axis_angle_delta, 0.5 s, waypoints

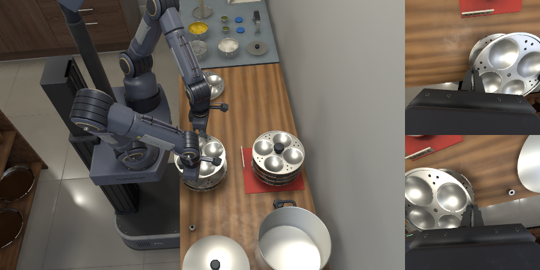R 282 -287 153, 2 6 -100, -19 -98 -7, 5. L 317 -101 154, 0 -6 -100, -19 -98 6, 5. Base. Camera 364 -916 1276, -4 58 -81, 100 -4 -7

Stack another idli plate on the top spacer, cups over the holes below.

right position: 0.4 0.4 -0.2; rotation: -0.17 -0.16 -0.97 0.2; gripper: 0.0
left position: 0.4 0.3 -0.3; rotation: 0.67 0.33 -0.66 0.2; gripper: 0.0
base: 0.0 0.0 0.0
